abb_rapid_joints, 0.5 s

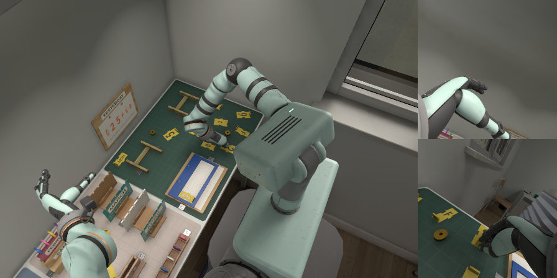R joints 85 53 -126 92 -91 86 21, 332 -346 50, 0 -30 -95, -100 1 0, 0, tips 13 34 104, 20 45 106, 6 46 105. L joints 60 97 -21 128 -120 51 -68, 452 202 587, 44 -85 -28, -89 -45 -1, 81, tips 13 10 103, 18 -89 104, 3 -89 105. Torso joints 319. Base. Camera 38 335 1196, 26 -49 -83, -88 -47 0
T_ROB_R: MoveAbsJ [85.1,52.7,-126.4,91.7,-90.6,85.6,21.4], vmax, fine, tool0;
T_ROB_R: g_MoveTo 0.0;
T_ROB_R: Set_thumb [12.8,34.2,104.2];
T_ROB_R: Set_index [20.0,45.3,105.7];
T_ROB_R: Set_middle [5.9,46.4,105.1];
T_ROB_L: MoveAbsJ [60.5,96.8,-20.7,128.3,-120.1,51.2,-67.5], vmax, fine, tool0;
T_ROB_L: g_MoveTo 80.6;
T_ROB_L: Set_thumb [12.7,10.3,103.3];
T_ROB_L: Set_index [17.8,-89.0,104.3];
T_ROB_L: Set_middle [3.4,-89.5,105.3];
Set_torso [318.7];
Set_base [0.0,0.0,0.0];

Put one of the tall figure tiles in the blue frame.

T_ROB_R: MoveAbsJ [85.7,53.4,-126.1,92.3,-90.1,86.0,21.8], vmax, fine, tool0;
T_ROB_R: Set_thumb [14.0,42.8,101.5];
T_ROB_R: Set_index [19.0,40.9,104.1];
T_ROB_R: Set_middle [5.5,43.1,103.7];
